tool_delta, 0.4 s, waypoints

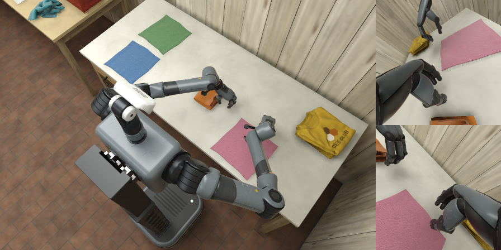R 329 1319 617, 0 100 1, 45 -1 89, 38, tips 16 20 123, 26 74 124, 6 74 125, -15 74 121. L 147 1346 787, -1 100 0, -92 -1 38, 37, tips 17 -20 124, 26 -73 125, 6 -73 125, -15 -74 121. Base. Camera 2230, -4 90 44, 100 4 0

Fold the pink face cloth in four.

R455484519499500509497t500503500i500499500m500498500r500499500 L518438505501500453499t500499500i500501500m500501500r500501500 B500500500
